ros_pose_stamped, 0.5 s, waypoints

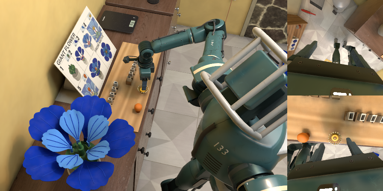R 196 -539 86, 1 0 -100, -12 -99 0, 71. L 407 235 298, 0 0 -100, 0 -100 0, 110. Base. Camera 467 447 1242, -17 -61 -78, -98 21 5
right_pose: {position: {x: 0.1965, y: -0.5394, z: 0.0857}, orientation: {x: -0.998, y: 0.062, z: -0.005, w: 0.000}}
right_gripper: {position: 0.0708}
left_pose: {position: {x: 0.4071, y: 0.2349, z: 0.2976}, orientation: {x: 1.000, y: 0.000, z: 0.001, w: 0.000}}
left_gripper: {position: 0.1100}
base: {forward: 0.0000, left: 0.0000, turn_left: 0.000}

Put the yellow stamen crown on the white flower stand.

right_pose: {position: {x: 0.1979, y: -0.5391, z: 0.0417}, orientation: {x: -0.998, y: 0.069, z: -0.001, w: 0.001}}
left_pose: {position: {x: 0.4071, y: 0.2348, z: 0.2976}, orientation: {x: 1.000, y: 0.000, z: 0.001, w: 0.000}}
base: {forward: -0.0001, left: 0.0001, turn_left: 0.000}
